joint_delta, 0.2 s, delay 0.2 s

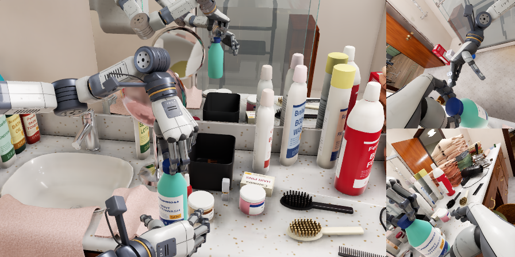R joints 42 8 -51 75 -108 30 -142, 501 174 181, -20 90 -38, 97 22 1, 96, tips 15 -10 123, 21 103 125, 4 105 125, -12 105 122, -28 103 103. L joints 52 54 -25 89 85 -88 -32, 482 265 250, 1 0 -100, -61 79 0, 30, tips 15 -24 124, 23 -69 126, 7 -68 125, -10 -43 56, -22 -42 51. Torso joints 628. Camera 634 -405 716, -13 86 -49, 99 15 0

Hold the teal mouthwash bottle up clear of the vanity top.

R501464486466482480503489t500506501i500496500m500492500r500492500l500497501 L501500500501500499501485t502477493i498513496m499510496r500500500l501501501
